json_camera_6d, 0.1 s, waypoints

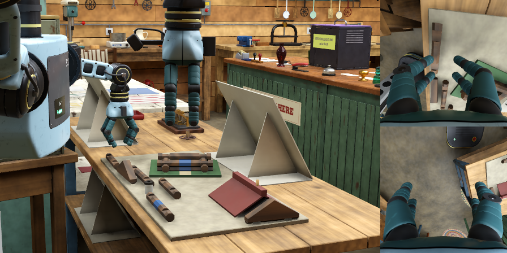R -13 -27 968, -1 98 20, 0 -20 98, 112, tips 19 -66 131, 19 66 131, -19 66 131, -19 -66 131. L -227 49 1880, -1 98 20, 90 -8 43, 35, tips 19 26 131, 19 -26 131, -19 -25 131, -19 26 131. Base. Camera 516, 1 -98 -20
{"right": {"position": [-0.013, -0.027, 0.968], "rotation": [-1.000, -0.011, -0.006, -0.004, -0.200, 0.980], "gripper": 0.112, "thumb": [0.019, -0.066, 0.131], "index": [0.019, 0.066, 0.131], "middle": [-0.019, 0.066, 0.131], "ring": [-0.019, -0.066, 0.131]}, "left": {"position": [-0.227, 0.049, 1.880], "rotation": [-0.433, -0.182, 0.883, 0.902, -0.078, 0.426], "gripper": 0.035, "thumb": [0.019, 0.026, 0.131], "index": [0.019, -0.026, 0.131], "middle": [-0.019, -0.025, 0.131], "ring": [-0.019, 0.026, 0.131]}, "base": [0.000, 0.000, 0.000]}

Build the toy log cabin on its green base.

{"right": {"position": [-0.013, -0.027, 0.967], "rotation": [-1.000, -0.010, -0.006, -0.004, -0.201, 0.980], "gripper": 0.112, "thumb": [0.019, -0.066, 0.131], "index": [0.019, 0.066, 0.131], "middle": [-0.019, 0.066, 0.131], "ring": [-0.019, -0.066, 0.131]}, "left": {"position": [-0.252, 0.047, 1.881], "rotation": [-0.329, -0.195, 0.924, 0.944, -0.058, 0.324], "gripper": 0.035, "thumb": [0.019, 0.026, 0.130], "index": [0.019, -0.026, 0.131], "middle": [-0.019, -0.025, 0.131], "ring": [-0.019, 0.025, 0.131]}, "base": [0.000, 0.000, 0.000]}
